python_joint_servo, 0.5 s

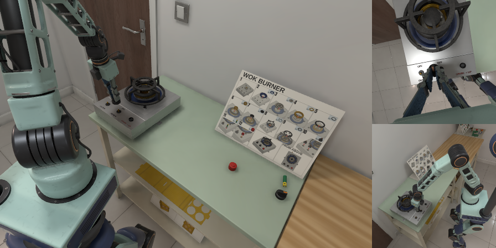R joints -37 24 -19 118 2 31 34, 467 135 143, 18 -5 -98, -27 -96 0, 11. Torso joints 375. Base. Camera -206 -373 739, 71 18 -68, 32 -95 7
arm.servo_j([-0.647, 0.412, -0.326, 2.068, 0.039, 0.533, 0.599])
arm.gripper.move(0.011)
torso.move(0.375)
base.move(0.000, 0.000, 0.000)

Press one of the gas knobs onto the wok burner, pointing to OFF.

arm.servo_j([-0.755, 0.501, -0.332, 1.958, 0.053, 0.576, 0.778])
arm.gripper.move(0.000)
